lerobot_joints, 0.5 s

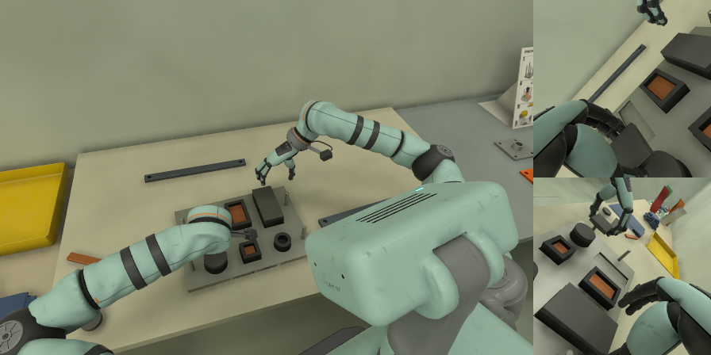R joints 87 56 -53 90 126 -83 0, 566 -100 976, 0 -1 -100, 26 97 -1, 64, tips 13 1 104, 18 77 106, 3 78 105. L joints 90 64 -62 130 93 -104 112, 481 117 954, 0 0 -100, -99 12 0, 41, tips 13 -13 104, 18 -66 105, 4 -66 105. Torso joints 171. Base. Camera 76 205 1583, 60 -34 -72, -46 -89 3
{"right_j1.pos": 86.8, "right_j2.pos": 55.9, "right_j3.pos": -52.9, "right_j4.pos": 89.8, "right_j5.pos": 126.4, "right_j6.pos": -83.0, "right_j7.pos": -0.3, "right_grip.pos": 79, "right_thumb_x.pos": 13.2, "right_thumb_y.pos": 1.1, "right_thumb_z.pos": 104.4, "right_index_x.pos": 18.0, "right_index_y.pos": 77.3, "right_index_z.pos": 105.6, "right_middle_x.pos": 3.1, "right_middle_y.pos": 77.9, "right_middle_z.pos": 105.4, "left_j1.pos": 89.8, "left_j2.pos": 63.9, "left_j3.pos": -61.8, "left_j4.pos": 129.9, "left_j5.pos": 93.4, "left_j6.pos": -104.3, "left_j7.pos": 112.1, "left_grip.pos": 51, "left_thumb_x.pos": 12.9, "left_thumb_y.pos": -12.8, "left_thumb_z.pos": 104.4, "left_index_x.pos": 17.8, "left_index_y.pos": -66.1, "left_index_z.pos": 105.3, "left_middle_x.pos": 3.6, "left_middle_y.pos": -66.5, "left_middle_z.pos": 105.2, "t1.pos": 170.8, "forward.pos": 0.0, "left.pos": 0.0, "turn_left.pos": 0.0}

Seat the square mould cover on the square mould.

{"right_j1.pos": 86.8, "right_j2.pos": 55.9, "right_j3.pos": -52.8, "right_j4.pos": 90.0, "right_j5.pos": 126.4, "right_j6.pos": -82.9, "right_j7.pos": -0.2, "right_grip.pos": 79, "right_thumb_x.pos": 13.2, "right_thumb_y.pos": 1.6, "right_thumb_z.pos": 104.5, "right_index_x.pos": 18.0, "right_index_y.pos": 77.4, "right_index_z.pos": 105.6, "right_middle_x.pos": 3.2, "right_middle_y.pos": 78.0, "right_middle_z.pos": 105.4, "left_j1.pos": 95.4, "left_j2.pos": 48.1, "left_j3.pos": -70.3, "left_j4.pos": 128.8, "left_j5.pos": 91.2, "left_j6.pos": -110.9, "left_j7.pos": 127.8, "left_grip.pos": 32, "left_thumb_x.pos": 13.7, "left_thumb_y.pos": -29.8, "left_thumb_z.pos": 101.3, "left_index_x.pos": 17.8, "left_index_y.pos": -54.7, "left_index_z.pos": 103.4, "left_middle_x.pos": 3.8, "left_middle_y.pos": -59.2, "left_middle_z.pos": 103.2, "t1.pos": 170.8, "forward.pos": 0.0, "left.pos": 0.1, "turn_left.pos": 0.0}
